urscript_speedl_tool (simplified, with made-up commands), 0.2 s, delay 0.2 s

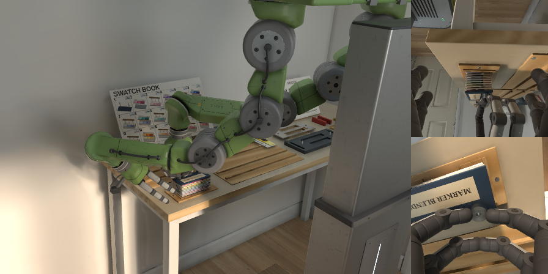R -68 660 1227, -2 100 7, -93 0 -37, 13, tips 19 -15 131, 18 15 130, -18 5 129, -18 -5 129. L -128 652 1135, 57 70 43, -60 0 80, 126, tips 18 72 147, 18 -72 147, -18 -71 147, -18 71 147. Base. Camera 711, 2 39 92, 100 -4 0

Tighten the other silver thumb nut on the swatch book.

right: speedl(in_tool([-0.001, 0.006, 0.000, -0.03, -0.03, -0.23]), a=5)
right: rq_move(255)
right: set_thumb([0.000, 0.000, 0.000])
right: set_index([0.000, 0.000, 0.000])
right: set_middle([0.000, 0.000, 0.000])
right: set_ring([0.000, 0.000, 0.000])
left: speedl(in_tool([0.000, 0.000, 0.000, 0.00, 0.00, 0.00]), a=5)
left: rq_move(0)
left: set_thumb([0.000, 0.000, 0.000])
left: set_index([0.000, 0.000, 0.000])
left: set_middle([0.000, 0.000, 0.000])
left: set_ring([0.000, 0.000, 0.000])
set_base([0.000, 0.000, 0.00])
